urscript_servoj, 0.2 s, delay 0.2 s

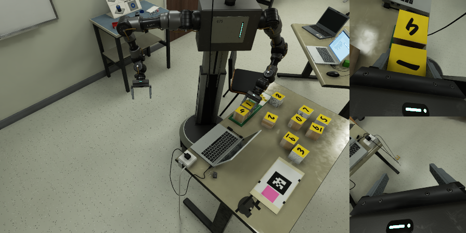R joints -55 88 -36 109 52 -9 -109, 273 -564 200, 77 4 -64, 5 -100 0, 110. L joints -29 35 -22 109 -18 -17 -169, 264 209 62, 49 -53 -69, -73 -68 0, 78. Torso joints 922. Base. Camera 1428 -369 1259, -67 2 -74, 3 100 0
servoj([-0.9625, 1.5351, -0.6359, 1.9020, 0.9132, -0.1593, -1.8979]) # right
rq_move(0) # right
servoj([-0.5136, 0.6175, -0.3918, 1.8954, -0.3176, -0.2983, -2.9413]) # left
rq_move(75) # left
set_torso([0.922])
set_base([0.000, 0.000, 0.0000])

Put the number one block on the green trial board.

servoj([-0.5170, 0.6121, -0.3907, 1.8928, -0.3104, -0.2975, -2.9433]) # left
rq_move(19) # left
set_base([0.000, 0.000, -0.0001])
